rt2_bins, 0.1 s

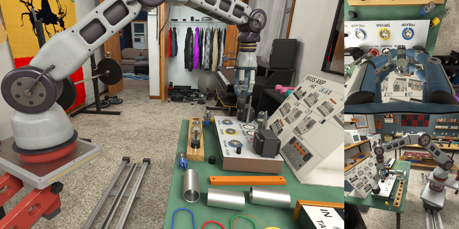R 802 -482 210, 1 0 -100, 93 38 1, 17, tips 19 -16 146, 18 16 146, -18 20 146, -18 -20 146. Camera -29 -609 391, 83 44 -34, 47 -88 1

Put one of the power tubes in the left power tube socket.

0 130 122 125 128 128 128 251 128 128 128 128 128 128 128 128 128 128 128 128
